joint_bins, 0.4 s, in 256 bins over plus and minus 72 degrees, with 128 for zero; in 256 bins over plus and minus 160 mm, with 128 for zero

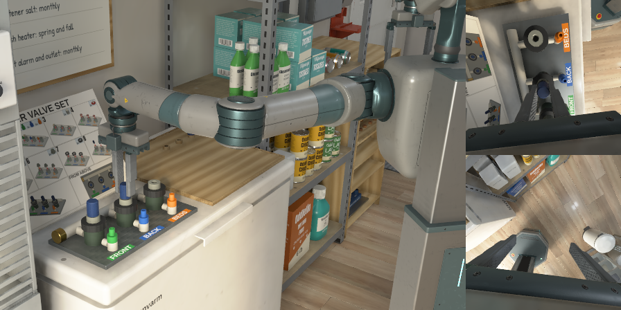R joints 112 35 -82 110 -66 103 -101, 503 -140 1162, 0 0 -100, 0 -100 0, 128. L joints 82 128 -85 91 95 -89 -83, 87 827 962, 0 0 -100, -73 -69 0, 27. Torso joints 678. Base. Camera -1382 915 1691, 89 -22 -40, -23 -97 4

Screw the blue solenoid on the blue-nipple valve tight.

128 128 128 128 128 128 128 255 129 128 128 128 127 127 45 45 126 128 128 128
